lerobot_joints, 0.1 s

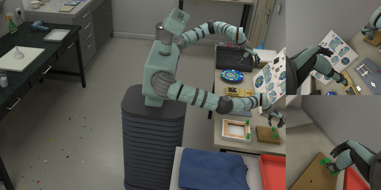R joints 80 23 -77 53 62 -64 79, 682 -68 918, 8 -5 -100, 100 0 8, 29, tips 13 19 104, 18 60 106, 3 60 105. L joints 91 67 -59 111 104 -104 97, 512 176 1166, 0 0 -100, -100 0 0, 81, tips 13 10 103, 18 -89 104, 3 -90 105. Torso joints 284. Base. Camera 193 -1427 2005, -16 80 -58, 98 20 0
{"right_j1.pos": 80.3, "right_j2.pos": 23.3, "right_j3.pos": -76.6, "right_j4.pos": 53.3, "right_j5.pos": 62.4, "right_j6.pos": -63.9, "right_j7.pos": 78.7, "right_grip.pos": 35, "right_thumb_x.pos": 12.9, "right_thumb_y.pos": 18.7, "right_thumb_z.pos": 104.2, "right_index_x.pos": 17.8, "right_index_y.pos": 59.9, "right_index_z.pos": 105.5, "right_middle_x.pos": 2.9, "right_middle_y.pos": 60.0, "right_middle_z.pos": 105.2, "left_j1.pos": 90.6, "left_j2.pos": 66.9, "left_j3.pos": -58.8, "left_j4.pos": 111.3, "left_j5.pos": 104.5, "left_j6.pos": -103.6, "left_j7.pos": 97.1, "left_grip.pos": 100, "left_thumb_x.pos": 12.7, "left_thumb_y.pos": 10.3, "left_thumb_z.pos": 103.3, "left_index_x.pos": 17.8, "left_index_y.pos": -89.0, "left_index_z.pos": 104.3, "left_middle_x.pos": 3.4, "left_middle_y.pos": -89.5, "left_middle_z.pos": 105.3, "t1.pos": 284.0, "forward.pos": 0.0, "left.pos": 0.0, "turn_left.pos": 0.0}

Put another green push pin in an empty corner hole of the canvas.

{"right_j1.pos": 80.2, "right_j2.pos": 22.9, "right_j3.pos": -76.7, "right_j4.pos": 52.5, "right_j5.pos": 62.2, "right_j6.pos": -63.3, "right_j7.pos": 78.3, "right_grip.pos": 35, "right_thumb_x.pos": 12.2, "right_thumb_y.pos": 17.9, "right_thumb_z.pos": 104.2, "right_index_x.pos": 17.8, "right_index_y.pos": 59.8, "right_index_z.pos": 105.5, "right_middle_x.pos": 3.0, "right_middle_y.pos": 60.6, "right_middle_z.pos": 105.3, "left_j1.pos": 90.6, "left_j2.pos": 66.9, "left_j3.pos": -58.8, "left_j4.pos": 111.3, "left_j5.pos": 104.5, "left_j6.pos": -103.6, "left_j7.pos": 97.1, "left_grip.pos": 100, "left_thumb_x.pos": 12.7, "left_thumb_y.pos": 10.3, "left_thumb_z.pos": 103.3, "left_index_x.pos": 17.8, "left_index_y.pos": -89.0, "left_index_z.pos": 104.3, "left_middle_x.pos": 3.4, "left_middle_y.pos": -89.5, "left_middle_z.pos": 105.3, "t1.pos": 284.0, "forward.pos": 0.1, "left.pos": 0.1, "turn_left.pos": 0.0}
